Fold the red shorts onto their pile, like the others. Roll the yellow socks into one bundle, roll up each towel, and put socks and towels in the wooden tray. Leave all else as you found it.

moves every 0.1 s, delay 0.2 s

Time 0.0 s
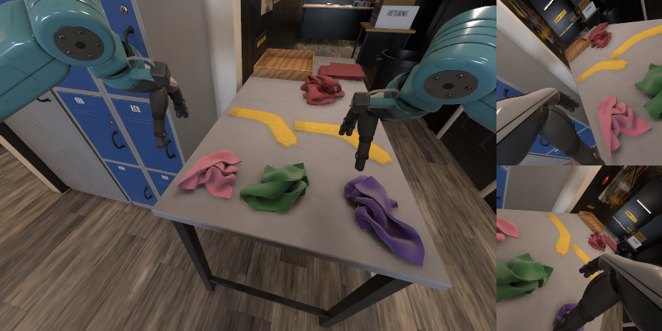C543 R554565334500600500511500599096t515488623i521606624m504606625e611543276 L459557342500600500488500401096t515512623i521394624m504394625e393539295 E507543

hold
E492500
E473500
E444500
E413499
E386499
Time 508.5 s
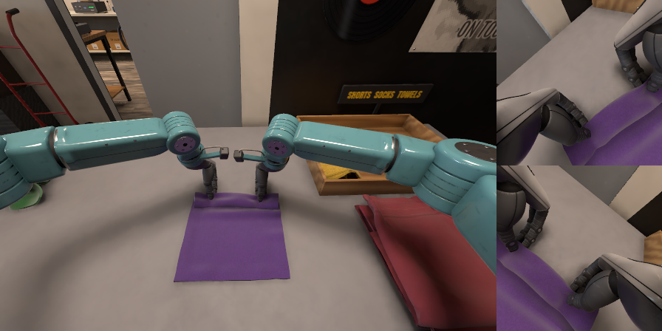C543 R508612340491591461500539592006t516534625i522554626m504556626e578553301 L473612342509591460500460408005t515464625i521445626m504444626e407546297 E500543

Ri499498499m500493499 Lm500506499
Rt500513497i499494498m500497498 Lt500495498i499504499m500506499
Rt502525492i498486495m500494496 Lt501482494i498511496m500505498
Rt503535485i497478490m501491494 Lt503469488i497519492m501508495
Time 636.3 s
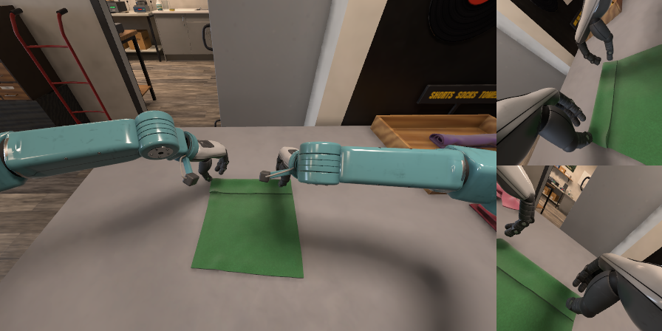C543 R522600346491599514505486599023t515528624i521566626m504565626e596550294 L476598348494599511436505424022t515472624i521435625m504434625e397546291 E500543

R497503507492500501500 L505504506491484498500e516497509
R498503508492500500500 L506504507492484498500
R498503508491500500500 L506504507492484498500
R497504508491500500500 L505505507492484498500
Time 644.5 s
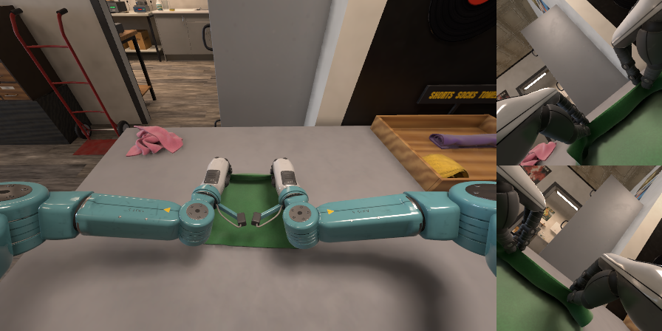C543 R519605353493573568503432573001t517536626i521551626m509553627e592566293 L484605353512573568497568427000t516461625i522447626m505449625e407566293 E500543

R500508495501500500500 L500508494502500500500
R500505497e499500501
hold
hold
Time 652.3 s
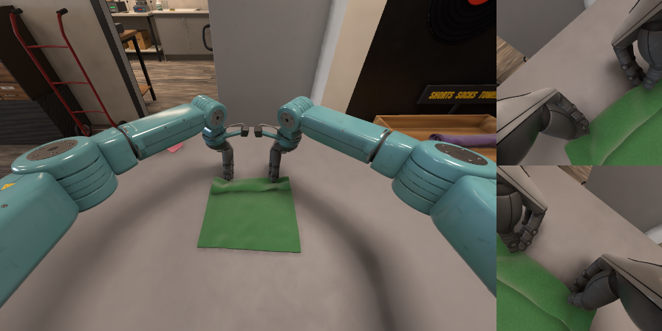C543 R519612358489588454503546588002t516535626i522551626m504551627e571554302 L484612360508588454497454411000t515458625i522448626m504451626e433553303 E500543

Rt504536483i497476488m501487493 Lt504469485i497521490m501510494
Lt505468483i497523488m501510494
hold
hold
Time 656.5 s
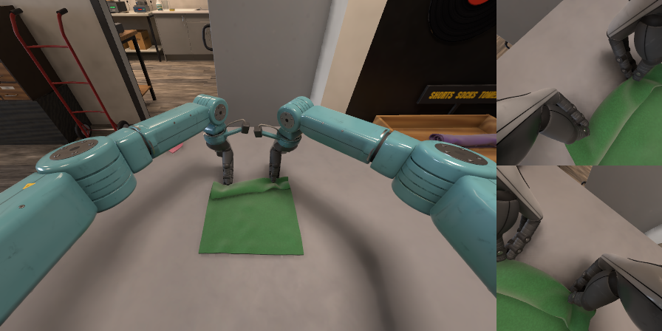C543 R519612358489588454503546589000t515536625i521550625m503550626e571554302 L484612354507578438497438422000t515461625i521449626m504445625e441553303 E500543

Lt500493499m500505500
Lt501491498m500502499
Lt502480492i498513495m500505497
Lt504470485i497520490m501509494
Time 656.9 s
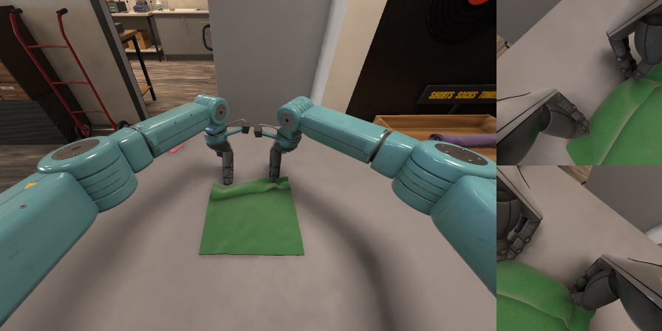C543 R519612358489588454503546589000t515536625i521550625m503550626e571554302 L484612355507578438497438421000t515459626i521449626m504450626e442553303 E500543

Lt505467482i498524488m501510494
Lt505469483i498524488
Lt505470484
hold
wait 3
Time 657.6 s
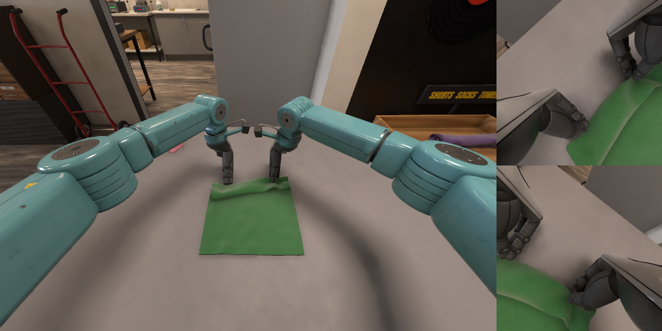C543 R519612358489588454503546589000t515536625i521550625m503550626e571554302 L484612355507578438497438421000t514454624i522450626m504451624e441553303 E500543

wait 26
L500498501502500499500t505472485i497522489m501509495
L500496501504500499500t504484492i498512495m500501498
L500494500506500500500t502507499i500493500m500491500e481495500
L500492500509500500500t502514500i501484500m499479503
L499493499511500499500t501518501i500484500m500483502
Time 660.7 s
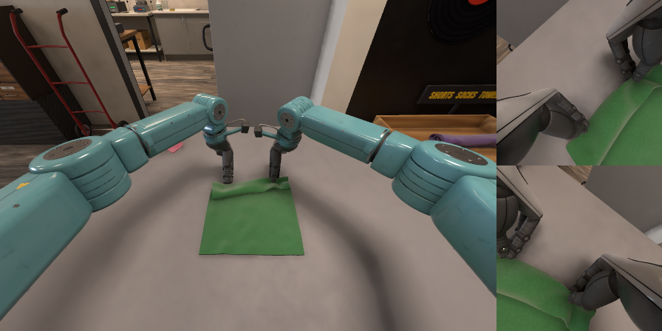C543 R519612358489588454503546589000t515536625i521550625m503550626e571554302 L484611355507581441497442419000t514455624i521449626m504450624e439553303 E500543

L499494498512500499500t500516501i500488500m500490500
L500496495512500499500
L500497494512500499500
L499498493512500500500
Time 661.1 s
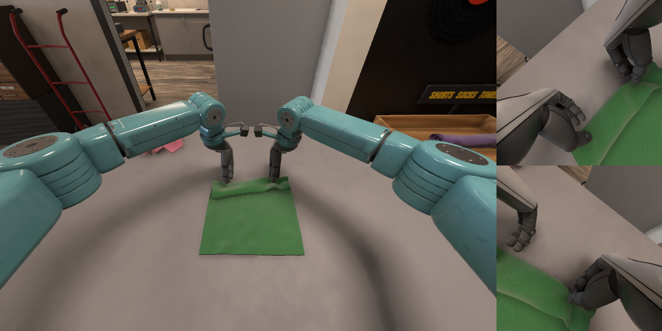C543 R519612358489588454503546589000t515536625i521550625m503550626e571554302 L484608354508590458496458409026t515474624i521433626m504432625e425551302 E500543

L499499492512500500500
L500499492512500499500
L500500493511500499500
L500502494509500500500
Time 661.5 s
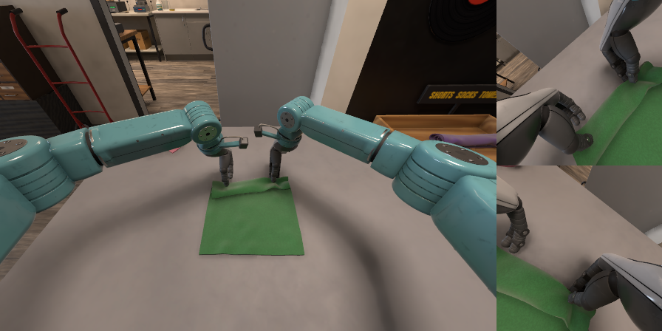C543 R519612358489588454503546589000t515536625i521550625m503550626e571554302 L484607352509597476496476403028t515475624i521432626m504432625e416551300 E500543

L500505496507500500500
L500506498505500500500
L500505499
hold
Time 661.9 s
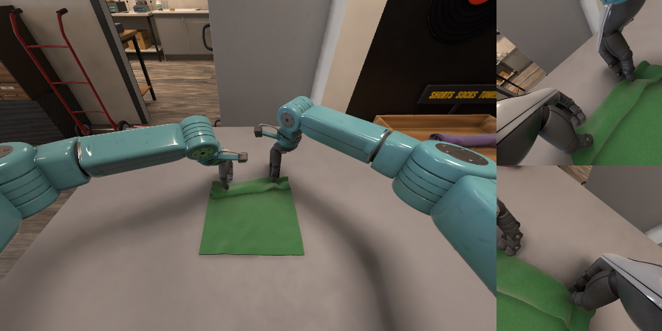C543 R519612358489588454503546589000t515536625i521550625m503550626e571554302 L484609350509599486496487401028t515475624i521432626m504432625e413553299 E500543

hold
hold
L500501501501500500500
L500501502
L500502503502500500500
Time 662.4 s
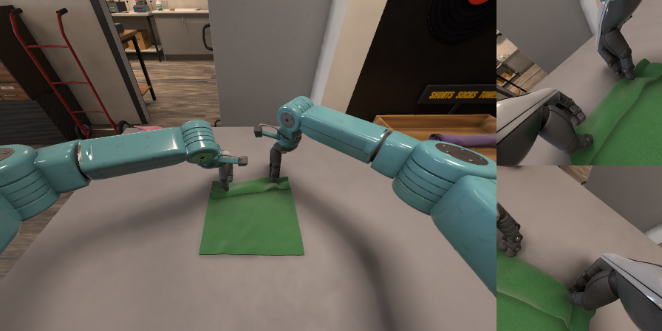C543 R519612358489588454503546589000t515536625i521550625m503550626e571554302 L484610350509599488496488401028t515475624i521432626m504432625e413554298 E500543

L500503504e500499500
L500505502502500499500e500499500
L501505501503500499500e499501499
L500505500e499503499
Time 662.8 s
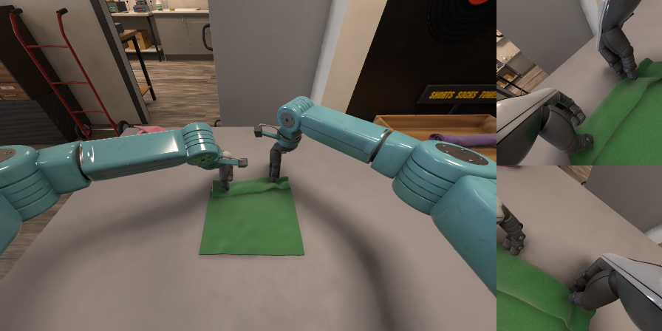C543 R519612358489588454503546589000t515536625i521550625m503550626e571554302 L484611352509599490496491401028t515475624i521432626m504432625e413554298 E500543

L500504500501500500500t500499501
hold
hold
hold
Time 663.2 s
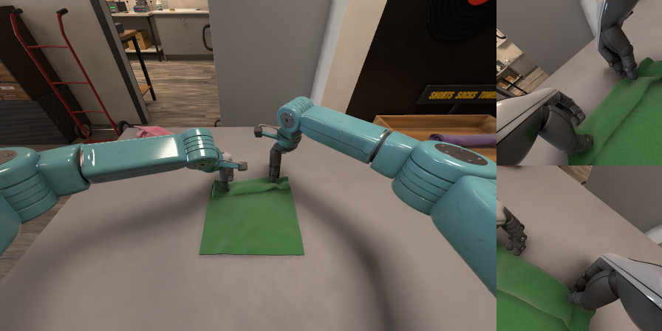C543 R519612358489588454503546589000t515536625i521550625m503550626e571554302 L484612352510599492496493400029t515476624i521432626m504432625e412554298 E500543

Lt501499500
Lt501495500i500504500m500502500
L500503500498500501500t501493499i500506499m500505500
L500503500496500501500
L500503500496500500500t500493499i500505500m500505500
L500503500496500500500t500499500m500505500
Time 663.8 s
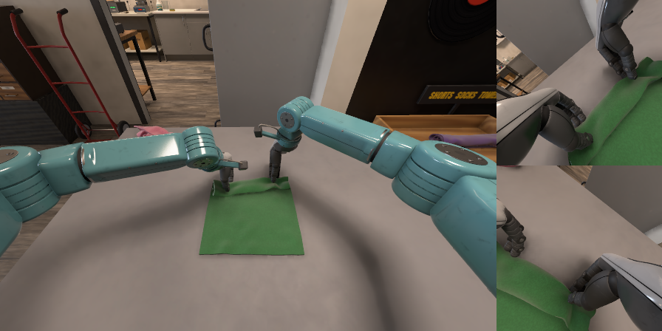C543 R519612358489588454503546589000t515536625i521550625m503550626e571554303 L484612352509599490496491401022t515473625i521436625m504435625e413554299 E500543

L500502499496500500500i500504500m500505500
L500502499495500500500i500506500m500506500
L500503499495500500500i500506500m500506500
L500502499495500500500i500506500m500506500
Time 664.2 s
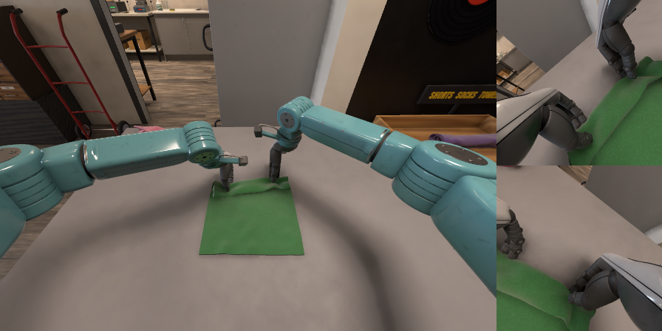C543 R519612358489588454503546589000t515536625i521550625m503550626e571554302 L484612351510598483496483401017t515472625i521440626m504440626e414554299 E500543

Li500507499m500507499
Li500508499m500507499
Lm500507499
Li499506498m500506499
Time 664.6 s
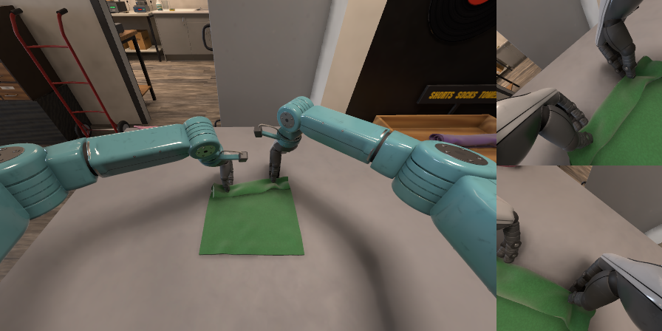C543 R519612358489588454503546589000t515536625i521550625m503550626e571554302 L484612351510597479496479402012t515473625i522446626m504446626e415554299 E500543

Lt500489498i499506498m500503498
Lt502477493i498512495m501506496
Lt503466487i498519491m501509494
Lt503466485i497520489m501510494
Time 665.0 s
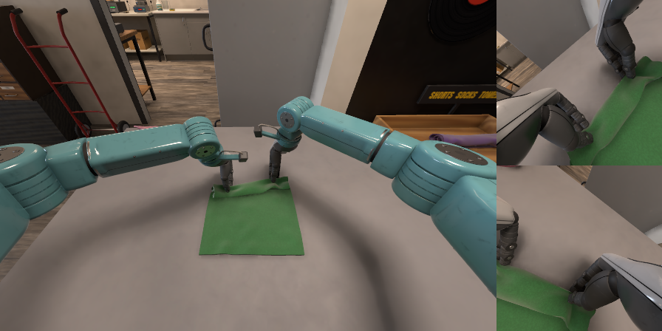C543 R519612358489588454503546589000t515536625i521550625m503550626e571554302 L484612351510597479496479402003t515469624i521452625m504450625e415554299 E500543

Lt503467486m500510495
hold
Lt503467486m499511495
Lt503467486i496521489m502510495
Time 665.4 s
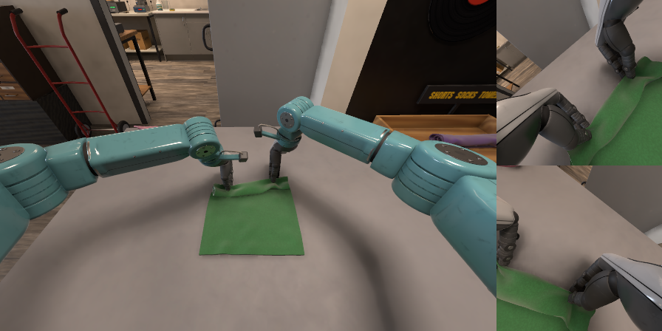C543 R519612358489588454503546589000t515536625i521550625m503550626e571554302 L484612351510597479496479402001t516468624i521452625m504451624e415554299 E500543

L499501500i496522488
R500498500503500500500 L499499501499500501500t503467485m501511494
R500495500507500499500 L499497503498500501500t503466485
R501491500511500499500e518493498 L500493505497500501500
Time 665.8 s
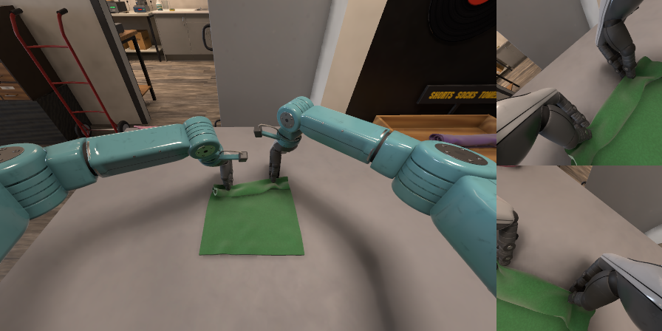C543 R519612358489588455503546589000t515536625i521550625m503550626e571554302 L484612351510597479496479402000t517467624i522452625m506452625e415554299 E500543

R501490501514501499500 L499490506m502510495
R501490501515501500500 L499489507t503466485
R500490501515500500500 L499490508502500501500
R500490501514500499500 L500490507507500500500
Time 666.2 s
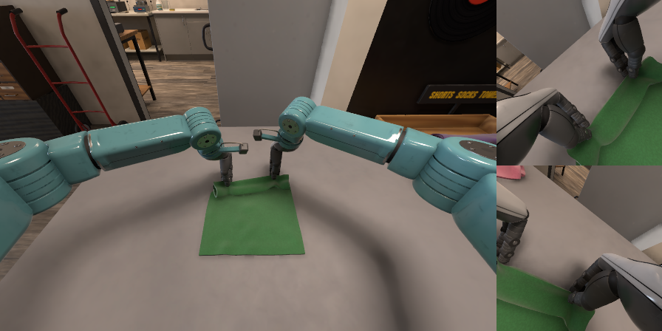C543 R519608359489596474504527596000t515536625i521550625m503550626e580552301 L483608354509597476496476403000t517467624i522452625m504454625e417551300 E500543

R500490501514500499500 L500490507511500500500
R499491501513500500500 L499492506514500500500
R500493501512500500500i498477488 L500493505515500499500t503466485
R500496501511500500500 L500495504515500499500e490501496
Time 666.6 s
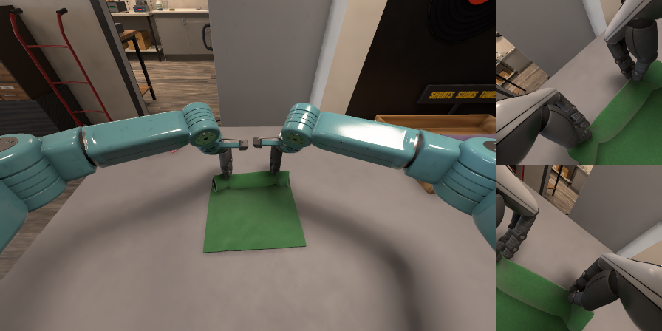C543 R519603360490599495504506600000t515537625i521550625m503550626e585551299 L483604357508599490497491401000t517467624i522452625m504454625e415550300 E500543

R500497501512500499500 L500497504515500499500e492501497
R500499500513500499500 L500499502515500500500
R500500500514500499500 L500500502515500500500
R500501500515500500500e506506496 L500501502515500499500
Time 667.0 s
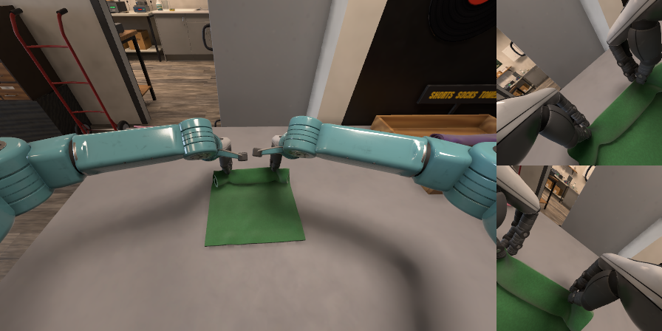C543 R519602361491599511504490599000t515537625i521550626m503550626e588552298 L484602359509599510496510401000t517466624i522451625m504454625e412550299 E500543

R500502499515500500500 L500501501515500499500
R500501499515500499500 L500501500515500499500
R500501499514500499500 L500502500514500499500
R500502499512500499500 L500502500512500500500
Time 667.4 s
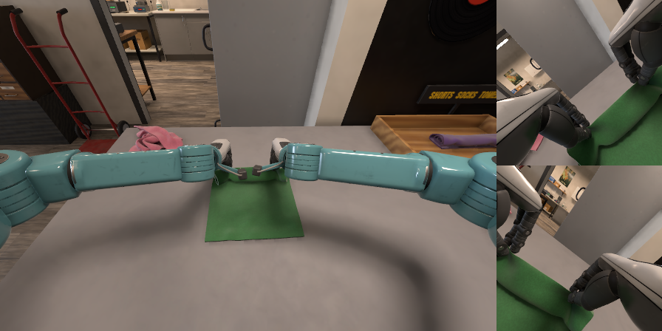C543 R519602362492593535504465594000t515537625i521550626m503550626e591556296 L483603361510593535497535406000t517466624i522451625m504453625e409556296 E500543

R500502499508500500500 L500501499509500500500
R500501499504500500500
R500500500
hold
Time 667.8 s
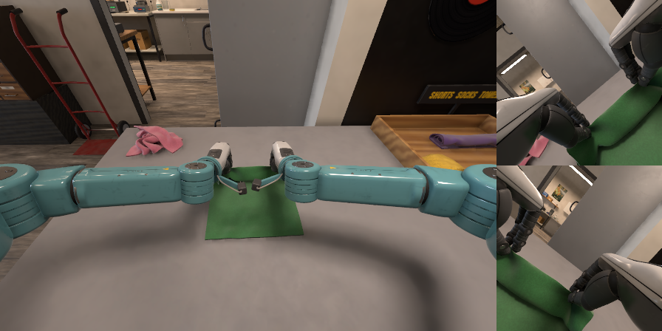C543 R519602362492588546504454589000t515537625i521550626m503550626e591560295 L484603361511588546497547412000t517465624i522451625m504453626e408560295 E500543

hold
R500500497503500500500 L500501497503500500500
R500500493506500500500 L500500493506500500500
R500501489509500500500 L500500489509500500500e497506497
R500501486511500499500 L499500486511500499500e497508496
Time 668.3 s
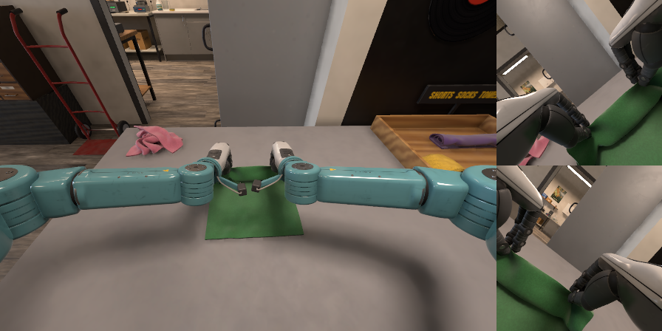C543 R519602361492587549504451587000t515537625i521550626m503550626e592561294 L484603360511587549497549413000t517465624i522451625m504453626e408561294 E500543

R500501485510500499500 L500501484510500499500
R499502485508500500500e501506497 L500502484508500500500
R499504486507500500500 L500504486507500500500
R500506487506500500500 L500506487506500500500
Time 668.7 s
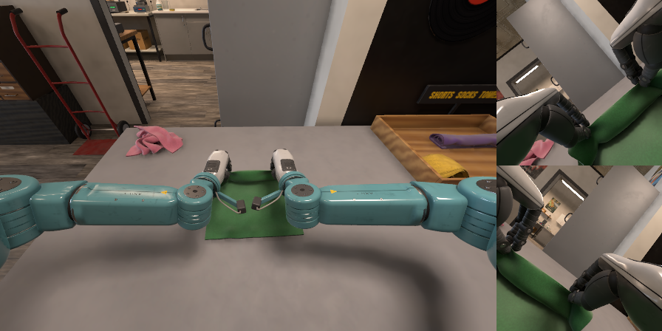C543 R519602356493579561503439579000t515537625i521550626m503550626e593565293 L483603355511579561497561421000t517465624i522451625m504453626e406565293 E500543

R500507488504500500500 L500508487505500500500
R500508488504500500500 L500508487504500500500
R500509488504500500500 L500509488503500500500
R499510489503500499500 L499510490503500500500
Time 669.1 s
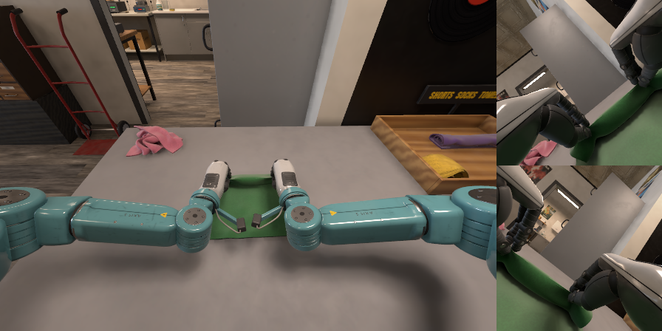C543 R519604351493574567503433575000t515537625i521550626m503550626e593568291 L483605350511574567497567426000t517465624i522450625m504453626e406569291 E500543

R499508492 L500509492
R500507495501500500500 L500506495502500500500e502503500
R500504497 L500504497
hold
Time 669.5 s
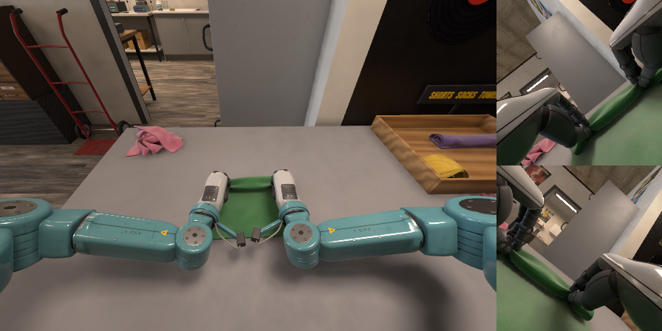C543 R519608346493571570503430571000t515537625i521550626m503550626e592572290 L483609345511571570497570429000t517465624i522450625m504453626e407573289 E500543

hold
hold
R500498500t503531485i498480490m502491494 L500498499t502471488i496521490m501509494
R500497500t501516493i500495497m501500497 L500497499t500484494i498505497m501499497
R500497500t500499499i500508500m501511500 L500497500t499500499i499491499m500487499
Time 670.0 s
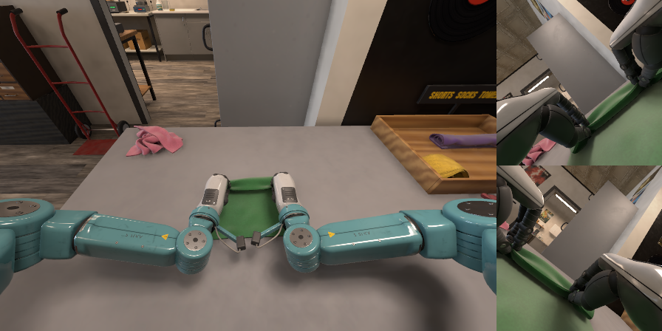C543 R519609346493571570503430571000t515537625i521550626m503550626e592573290 L483609345511570570497571430000t517465624i522450626m504453626e407573289 E500543

Rt500492500i500510499m501512500 Lt499506500i499486500m500487500
Rt499490500i499513499m501513500 Lt499507500i500489498m500485500
Rm501507500 Li500489499m500492500
Rt500497500i500504500m500502500 Li500496500m500497500
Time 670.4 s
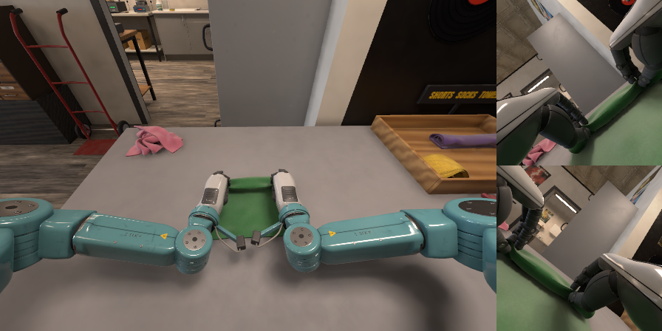C543 R519608346493571570503430571011t515534624i521558625m504561625e592572290 L483608344511570570497571429011t515467624i521441625m504441625e406572289 E500543

hold
Li500501501
R500500499e499497502 L500500499
R500499494 L500499494
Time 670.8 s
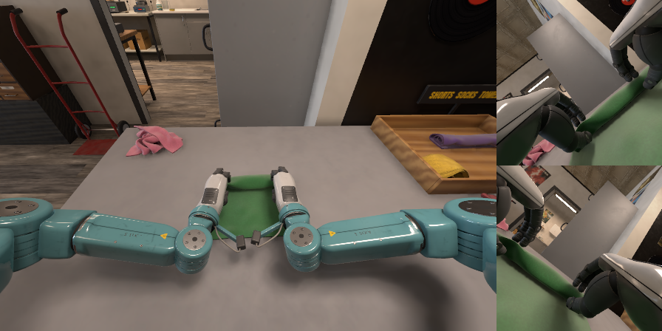C543 R519608346493571570503430571021t515529624i521565625m504565625e592572290 L483608344511570570497571429021t515471624i521435625m504435625e406572289 E500543

R500498489 L499498489499500500500
R500497487498500500500 L499496487498500500500
R500494489496500500500 L500495489496500500500
R500492491493500500500 L500493491492500500500
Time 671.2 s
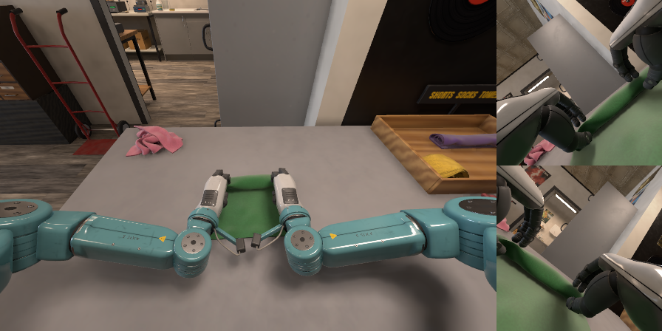C543 R519607343493571570503430571021t515529624i521565625m504565625e592572290 L483608342511571570497571429021t515471624i521436625m504436625e406573289 E500543

R500492493491500500500 L500492493490500500500
R500495496493500500500 L500494496e499492503
L500498499498500500500
hold
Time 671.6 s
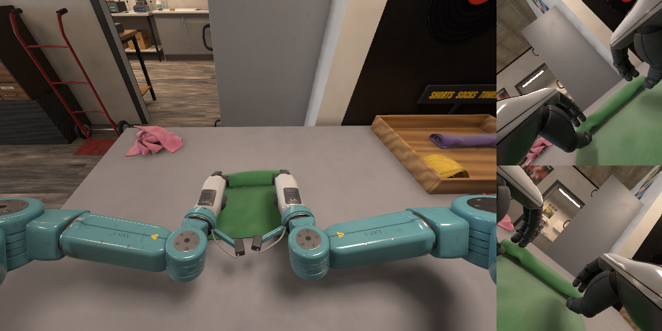C543 R519604339493578562503438578021t515529624i521565625m504565625e594570290 L483605337512578562497562422021t515471624i521436625m504436625e404570289 E500543

hold
hold
hold
R500497501497499500500t500497500i500503500m500503500 L501497501497499500500t500503500i500497500m500497500
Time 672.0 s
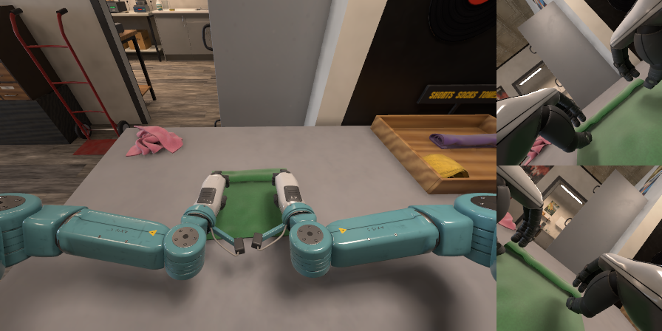C543 R519604338493579561503439579021t515529624i521565625m504565625e594570290 L483605337512578561497562421021t515471624i521436625m504436625e404570290 E500543

R500494503494498500500m500504500 L501494503493498500500i500496500m500496500
R500491505491498500500t500497500e505483504 L501490505490497500500
R500489506488497500500 L500488506488497500500
R500489508486497500500 L500489507486497500500
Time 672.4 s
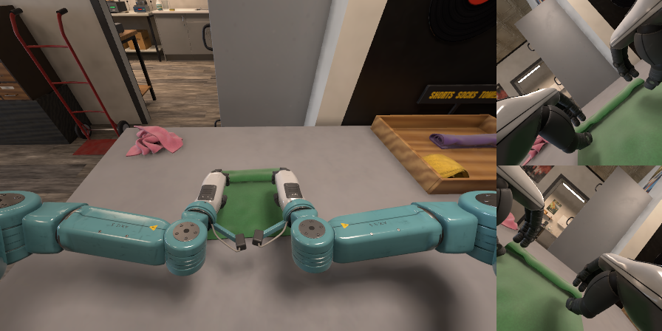C543 R519603339492581558502442582025t515527624i521567625m504567625e595568290 L483603338511581557499558418025t515473624i521433625m504433625e405568290 E500543

R501491508485497500500 L501491508485497500500
R501493509486498500500 L501493509485498500500e504485507
R501496510486499500500 L500496509485499499500e503486506
R500498511485499500500 L500498510486500499500e502489504
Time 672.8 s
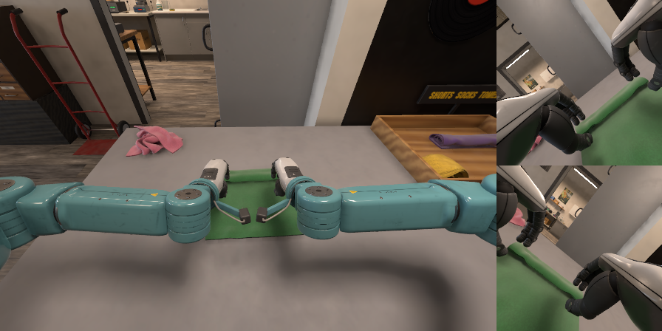C543 R519600341490591540498460591028t515525624i521568625m504568625e597560292 L483600340508591540503540408027t515474624i521432625m504432625e406563293 E500543

R500499512485500500500 L500499511486500500500
R500500512486500500500 L501499512485500500500
R500501513486500500500 L500501512485500499500
R500501515486500499500 L500501514486500499500
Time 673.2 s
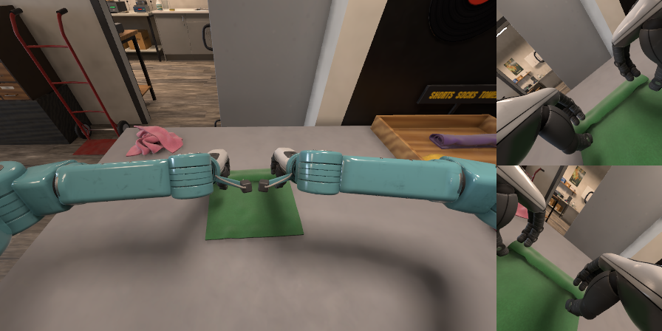C543 R519599345490598519497481598028t515525624i521568625m504568625e596555294 L483599344509598520504519402028t515474624i521432625m504432625e408558295 E500543

R500502516486500499500 L500502515486500500500
R500504516485500500500e485492508 L500504515486500499500
R501505517486500500500 L500505515486500499500
R500504514489500499500 L500505513489500500500
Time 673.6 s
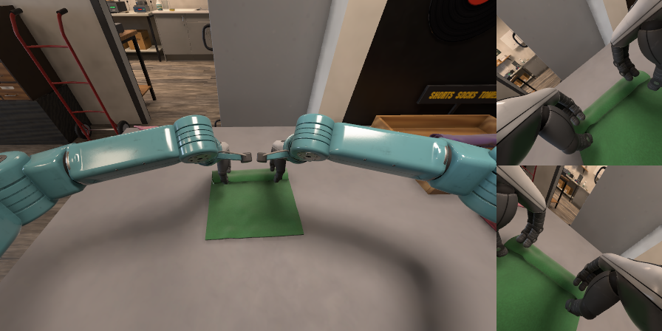C543 R519600351491599495497505600028t515525624i521568625m504568625e590551297 L484600349509599494504494400028t515474624i521432625m504432625e413555298 E500543

R500504510492500500500 L501504509492500500500
R500502505496500500500 L500502504
hold
hold
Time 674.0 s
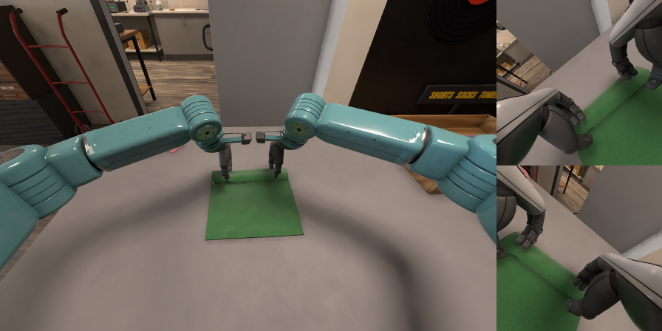C543 R519601356491597479497521598028t515525624i521568625m504568625e584550300 L484602354510597479504479402028t515474624i521432625m504432625e418555300 E500543

hold
R501501503t500502500i500499500m500498500 L500501503t500499500i500502500m500502500
R500501506t500503500i500499500m500499500 L500501506t501497500i500503500m500501500
R499501509501499500500t501508498i500497499m500498499 L500501509t500499500i500502500m500502500
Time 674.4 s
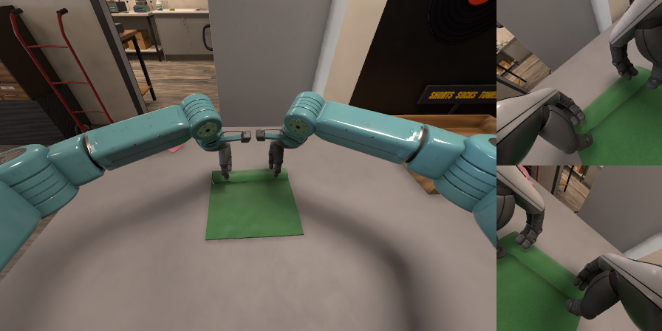C543 R519601356491597479497521598028t515525624i521568625m504568625e584550300 L484602354510597479504479402027t515474624i521432625m504432625e418555300 E500543

R499502510t500501500i500501500m500499500 L499502511501499500500t501497500i500503500
R499503511t500504499i500498500m500498500 L499503511t500500501i500499500
R499504512501500500500t500507498i500496499m500497499 L499504511502499500500i500499500
R500505512502499500500t500497501i500501501m500500501 L499504511
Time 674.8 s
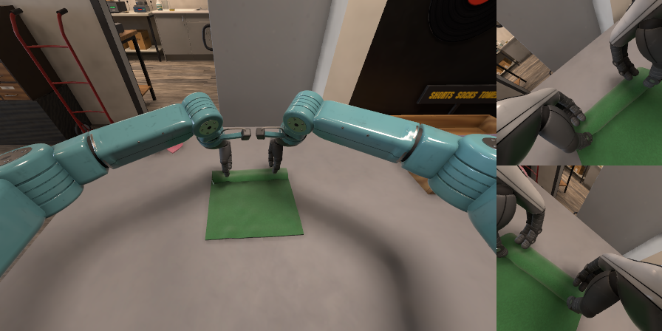C543 R519602360492598480496520598021t516531623i521566624m504567625e582550300 L483602357510597480504479402023t515472624i521434625m504434625e419555300 E500543

R499505511502499500500i500502501m500501501 L499505511502499500500
R499506510502500500500 L499507510502499500500e503499501
R499508509503500501500 L499508509503500500500
R500510506503499501500 L499509507503500500500
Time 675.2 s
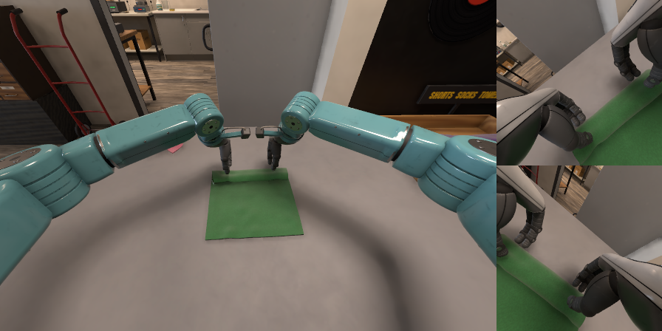C543 R518604365492598481495518598021t515530624i521566625m504566625e579551301 L483604362510598482506481402024t515472625i521434625m504434625e422556301 E500543

R500511504503499500500 L500511504503500500500
R500512502503500500500 L500512501503500500500
R499512500503500500500 L500512500503500500500
R500509499503500500500 L500510499503500500500
